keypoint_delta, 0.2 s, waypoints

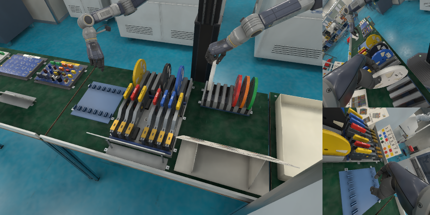R -384 704 813, -16 98 -8, 46 0 -89, 16, tips 15 25 124, 15 68 125, 6 43 74, -10 40 66, -21 39 59. L 219 638 736, 0 100 0, 95 0 -30, 9, tips 15 -34 124, 24 -58 126, 7 -59 125, -10 -41 56, -22 -41 51. Base. Camera 1716, -5 80 59, 100 7 0

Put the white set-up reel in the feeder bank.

R499500501504500496500499504t500501500i500498500m500500500r500500499l500500500 L451500520489500503507500497t502487496i499508497m499506498r500499499l501501501 B500500500
